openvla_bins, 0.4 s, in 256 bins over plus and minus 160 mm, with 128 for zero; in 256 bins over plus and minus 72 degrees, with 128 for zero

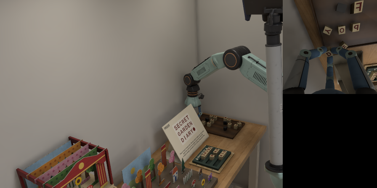R 309 149 1847, 8 94 34, 22 32 -92, 17, tips 0 -18 147, 10 6 146, -17 10 147. Base. Camera 943, -10 -92 -39

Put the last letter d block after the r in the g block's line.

154 123 120 134 181 148 4 128 128 128 128 128 128 128 127 127 128 128 128
